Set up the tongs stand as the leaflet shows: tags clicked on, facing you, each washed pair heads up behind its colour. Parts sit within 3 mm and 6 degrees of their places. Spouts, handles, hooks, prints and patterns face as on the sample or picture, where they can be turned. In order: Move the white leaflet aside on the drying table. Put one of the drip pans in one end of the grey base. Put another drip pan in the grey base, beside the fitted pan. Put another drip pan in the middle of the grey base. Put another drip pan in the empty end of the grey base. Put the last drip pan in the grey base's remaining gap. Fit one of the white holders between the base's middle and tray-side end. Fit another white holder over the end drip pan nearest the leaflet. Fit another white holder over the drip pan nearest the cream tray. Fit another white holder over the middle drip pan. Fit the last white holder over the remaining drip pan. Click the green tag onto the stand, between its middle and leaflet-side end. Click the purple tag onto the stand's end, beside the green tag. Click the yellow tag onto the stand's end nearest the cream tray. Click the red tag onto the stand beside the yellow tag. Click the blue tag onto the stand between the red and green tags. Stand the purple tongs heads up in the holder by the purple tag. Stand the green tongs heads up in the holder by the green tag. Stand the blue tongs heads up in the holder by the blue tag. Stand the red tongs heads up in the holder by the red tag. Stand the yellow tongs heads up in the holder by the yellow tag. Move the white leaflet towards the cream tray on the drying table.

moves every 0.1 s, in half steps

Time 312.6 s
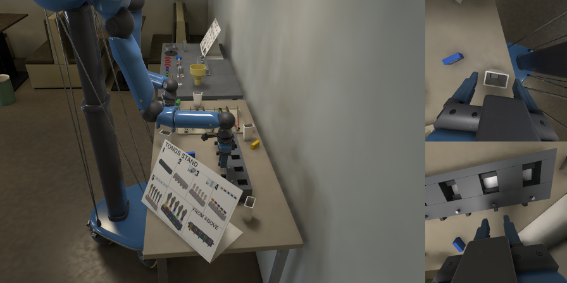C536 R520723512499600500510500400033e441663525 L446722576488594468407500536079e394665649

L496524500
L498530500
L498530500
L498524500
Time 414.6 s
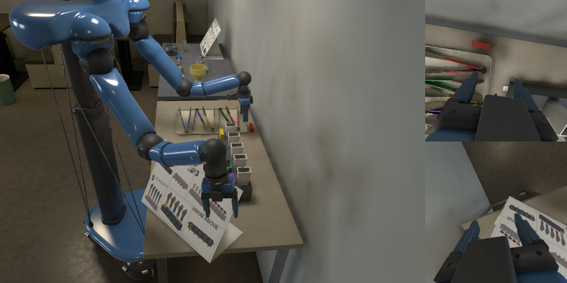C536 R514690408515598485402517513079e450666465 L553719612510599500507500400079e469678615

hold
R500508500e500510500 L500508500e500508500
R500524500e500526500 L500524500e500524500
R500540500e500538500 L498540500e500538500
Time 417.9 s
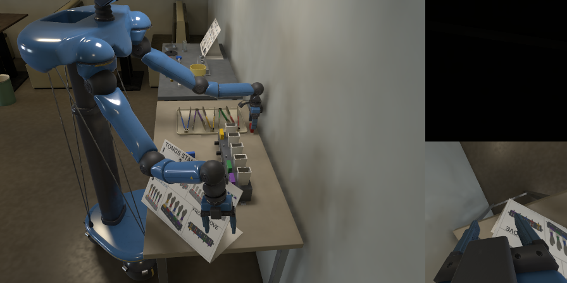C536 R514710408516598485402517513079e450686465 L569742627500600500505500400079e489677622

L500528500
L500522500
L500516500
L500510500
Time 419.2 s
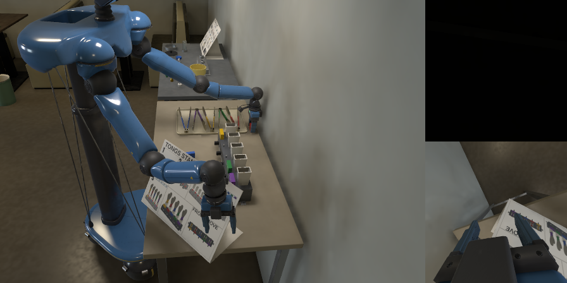C536 R514710408515598485402517513079e450686465 L569748627500600500505500400058e490676622

L500498500500500500460
L500500500500500500490
L500500500500500500490
L498494500500500500490
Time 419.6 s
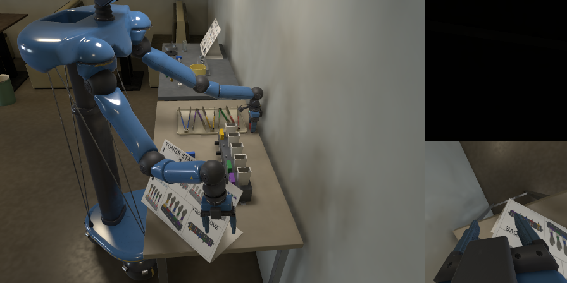C536 R514710408515598485402517513079e450686465 L569748627500600500505500400057e490675622

L498486500
L498476498500504500500
L495468495500510498500
L492466487500518498500
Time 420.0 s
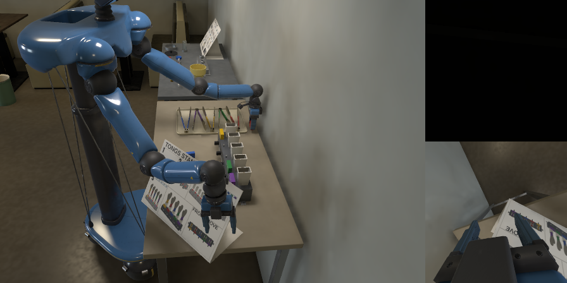C536 R514710408515598485402517513079e450686465 L568743626501600500499500400057e488678622

L490474481500526500500
L487482477500530500500
L485490476500532500500
L483498474500532500500
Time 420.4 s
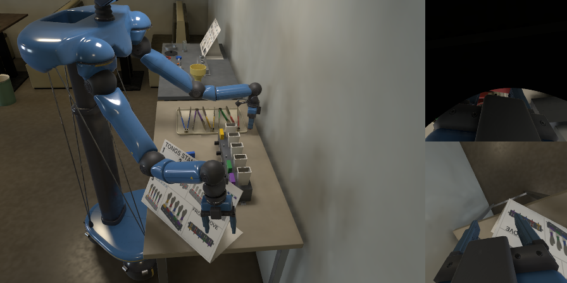C536 R514710408515598485402517513079e450686465 L565739621501600500476500403057e485683619

L483504476500530502500
L483508478500526502500
L485510480500522502500
L488510485500516500500
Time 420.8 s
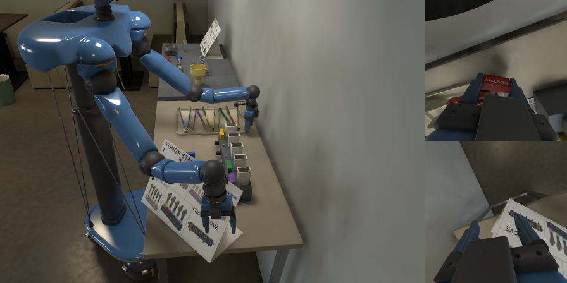C536 R514710408515598485402517513079e450686465 L562741616500600500458500409057e482686617

L493508491500510500500
L496504497
hold
L498500500
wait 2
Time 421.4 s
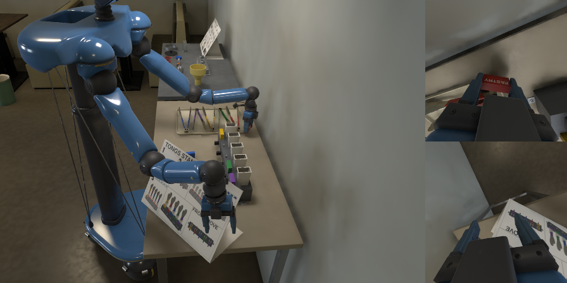C536 R514710408515598485402517513079e450686465 L561742616500600500456500410057e481688616

R500496500 L500494500
R500484500e500484500 L500482500e500484500
R498466500e500468500 L500466500e500466500
R498452500e500458500 L500454500e500458500
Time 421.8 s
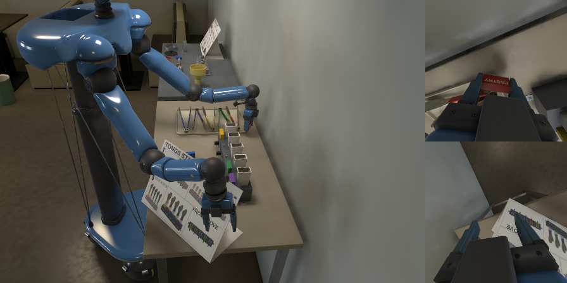C536 R514706408515598485402517513079e450682465 L561738616500600500456500410057e481684616

R498450500e502456498 L498450500e500458500
R500452500e502456500 L498452500e500460500
R500458500e500460500 L500458500e500460500
R500462500e500462500 L500462500500502500500e500462500
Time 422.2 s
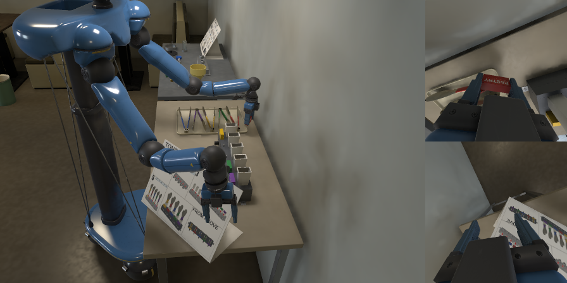C536 R514695408516598485402517513079e450673465 L561728616500600500456500410057e481675616

R500466500e498464502 L500464500e500462500
R500474500e496466502 L500472500e498462500
R498488500e496480502 Le500476500
L498498500
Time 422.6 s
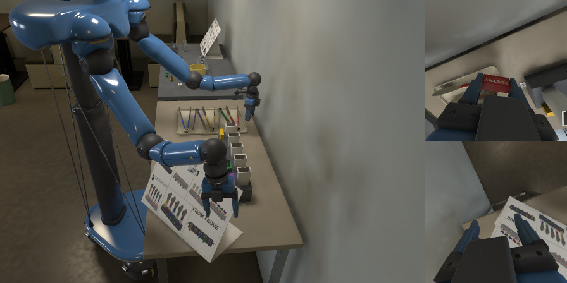C536 R514690408516598485402518513079e450666465 L561722616500600500455500411057e481667616

hold
hold
hold
L492496499500504498500
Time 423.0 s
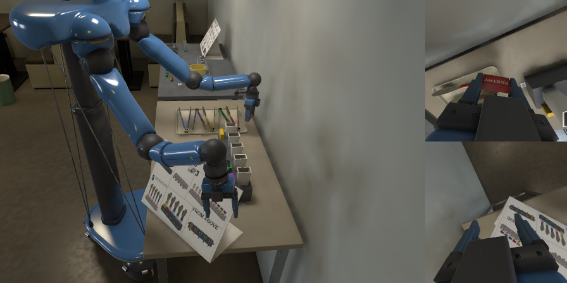C536 R514690408515598485402517513079e450666465 L561722615500600500455500411057e481668616

L479494497497508494500
L463490493497516490500
L448488490496526488500
L440488486496532486500
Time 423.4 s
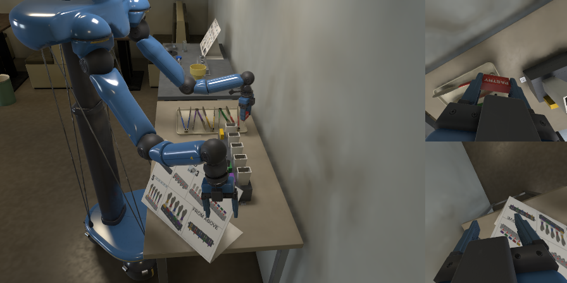C536 R514690408515598485402517513079e450666465 L554721614507600497444501417057e471677616

L437488480496534486500
L439490478498534486500
L441492477500534486500
L444494475500534486500
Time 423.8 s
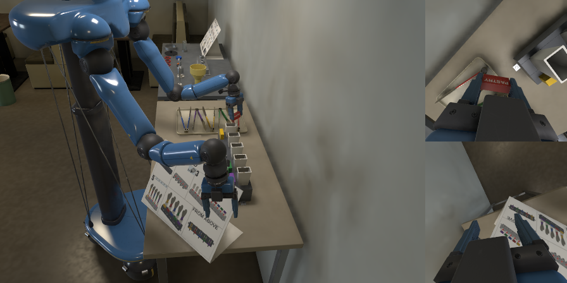C536 R514690408515598485402517513079e450666465 L540718609517598493425508435057e455687616

L446494473500534488500
L448494472502536488500
L450496472504536487500
L452496470505536489500
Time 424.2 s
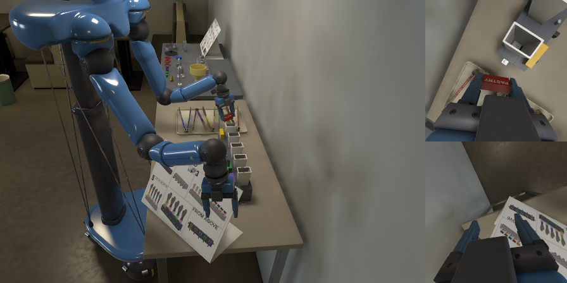C536 R514690408515598485402517513079e450666465 L528717603525596489411518458057e441693615

L454496470507536489500
L458498469507534491500
L462500469507534491500
L464500468509536491500
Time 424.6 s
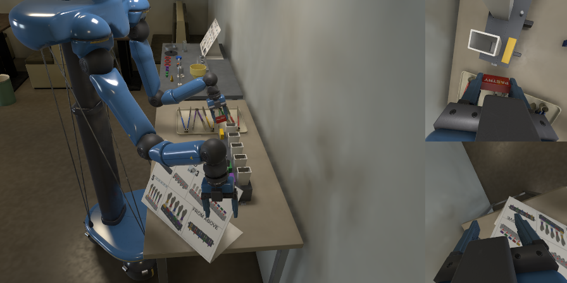C536 R514690408515598485402517513079e450666465 L519717596529595487405527484057e430695614

L465500466509536491500
L469500466509536493500
L472500467509536495500
L476500467511534495500
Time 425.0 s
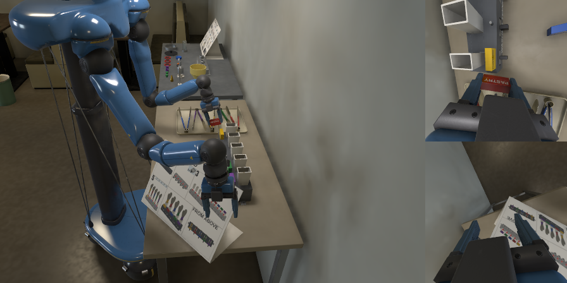C536 R513690408515598485402517513079e450666465 L512717589531594486406532514057e424696614

L480502466512534496500
L484502466512536496500
L486502466512536496500
L490502467512536498500
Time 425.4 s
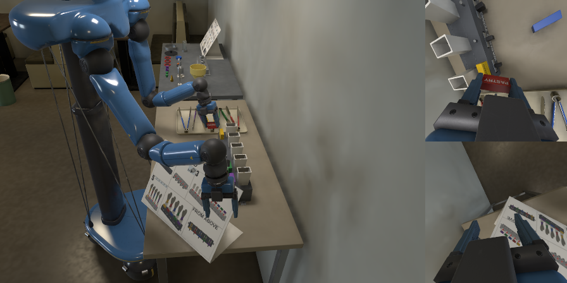C536 R514690408515598485402517513079e450666465 L508717581530595486415533541057e422696614

L494502467512536500500
L496504468512534500500
L500504468510534503500
L504502467510536503500
